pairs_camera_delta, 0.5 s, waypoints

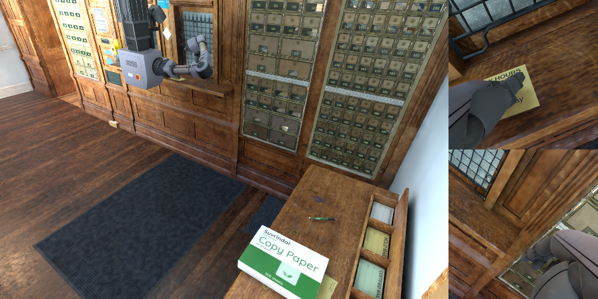R -177 -640 1951, -1 83 55, 57 -45 69, 96, tips 15 -12 123, 26 105 124, 5 106 125, -16 106 122, -40 102 103. L -535 -724 2597, 9 95 28, -49 29 -82, 28, tips 55 -104 75, 30 -140 101, 5 -153 101, -20 -145 98, -44 -120 88. Base. Camera 849, 1 -83 -55

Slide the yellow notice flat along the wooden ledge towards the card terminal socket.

R: position x=+0 y=+0 z=-1 | L: position x=+86 y=+42 z=-56 rotation rx=-1.5 ry=+0.4 rz=+0.5 grip=-1 thumb thumb_x=+0 thumb_y=+0 thumb_z=+0 index index_x=+0 index_y=-2 index_z=-3 middle middle_x=+0 middle_y=+3 middle_z=+4 ring ring_x=+0 ring_y=+1 ring_z=+1 little little_x=+0 little_y=-2 little_z=-3 | base forward=+0 left=+0 turn_left=+0.0
